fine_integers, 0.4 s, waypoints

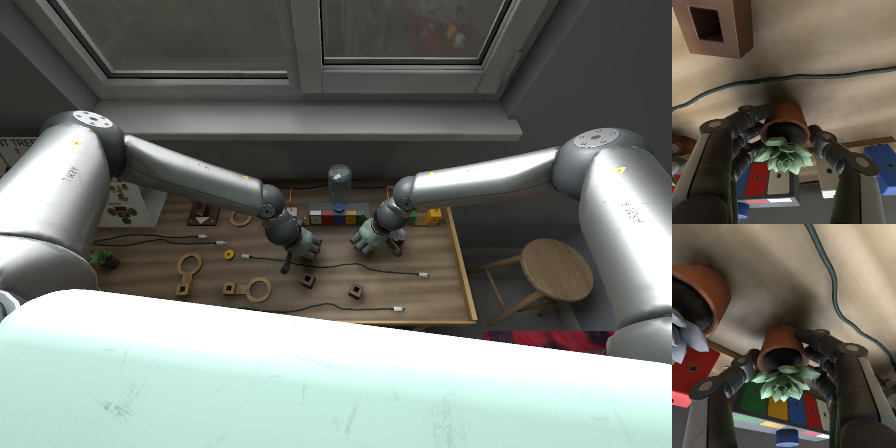R 489 -43 798, 15 19 -97, -79 62 0, 47, tips 0 -34 145, 23 21 147, 0 31 147, -23 22 147. L 440 149 802, 25 -7 -97, 23 97 -1, 48, tips 0 35 145, 23 -20 146, 0 -31 146, -23 -24 147. Base. Camera 121 9 1555, 48 6 -88, 12 -99 0
48909,-4324,79787,-12720,26224,1597,4721,0,-3429,14469,2303,2072,14668,0,3063,14654,-2303,2201,14688,44017,14897,80165,3391,28620,-550,4782,0,3471,14470,2303,-2050,14644,0,-3082,14637,-2303,-2357,14660,0,0,0

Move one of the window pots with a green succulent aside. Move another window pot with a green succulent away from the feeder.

46086,-5899,82560,-12715,26220,1592,3224,0,-2604,14318,2303,1532,14543,0,2614,14562,-2303,1651,14566,43520,16575,84202,3391,28617,-556,3323,0,2522,14292,2303,-1678,14512,0,-2678,14553,-2303,-1871,14559,-1,6,-3
